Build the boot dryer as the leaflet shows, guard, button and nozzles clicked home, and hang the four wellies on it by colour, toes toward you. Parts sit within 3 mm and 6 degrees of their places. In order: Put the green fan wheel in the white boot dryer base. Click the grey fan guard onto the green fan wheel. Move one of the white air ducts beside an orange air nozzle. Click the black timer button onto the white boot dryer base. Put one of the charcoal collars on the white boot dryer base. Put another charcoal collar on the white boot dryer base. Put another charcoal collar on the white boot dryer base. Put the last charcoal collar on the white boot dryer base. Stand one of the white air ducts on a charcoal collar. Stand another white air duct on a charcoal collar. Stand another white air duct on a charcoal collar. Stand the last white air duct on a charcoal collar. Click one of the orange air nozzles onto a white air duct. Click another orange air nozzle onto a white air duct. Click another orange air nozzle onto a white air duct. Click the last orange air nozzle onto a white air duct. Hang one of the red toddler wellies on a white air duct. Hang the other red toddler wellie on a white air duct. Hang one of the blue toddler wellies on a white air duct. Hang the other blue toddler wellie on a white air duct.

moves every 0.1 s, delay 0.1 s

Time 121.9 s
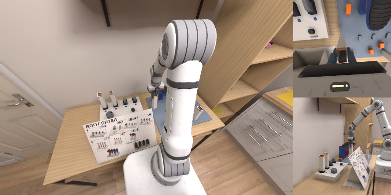C547 R511641383501600500595499530029e520522312 E483547

R444497514
R444496516
R445496518
R446496519
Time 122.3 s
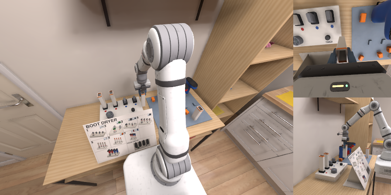C547 R488639388500600500595500530029e511525317 E483547

R447497521
R448497522
R449497523
R451498523
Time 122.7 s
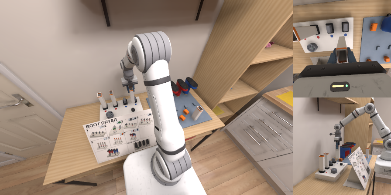C547 R465638397500600500595500530029e501532325 E483547

R461501519
R474505513
R487503507
hold
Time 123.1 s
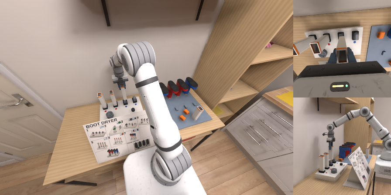C547 R448639404500600500595500530029e492540332 E483547

hold
R501500499
R501501500
R500506500
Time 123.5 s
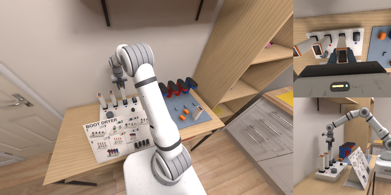C547 R447639405500600500595500530029e491540333 E483547

R500512500
R500515500
R500516500
R501518499
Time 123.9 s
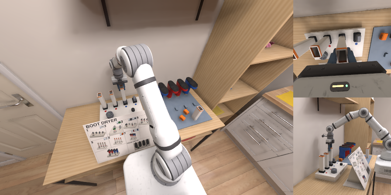C547 R447643405500600500595500530029e490542334 E483547

R501520500
R500516500
R500510500
hold
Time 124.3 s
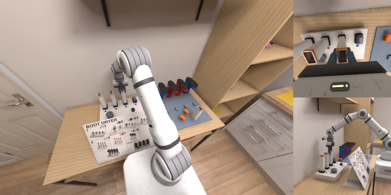C547 R447651405500600500595500530029e489545336 E483547

hold
hold
R500501500500499500512
hold
R500501500500500500500
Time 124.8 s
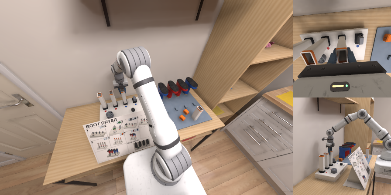C547 R447652405500600500595500530029e489545337 E483547

hold
hold
hold
R500487500
R501474500
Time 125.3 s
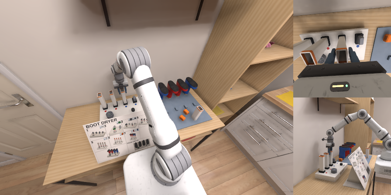C547 R447652405500600500595500530041e489545337 E483547

R504465498
R509464497500500500503
R523471495
R539481491
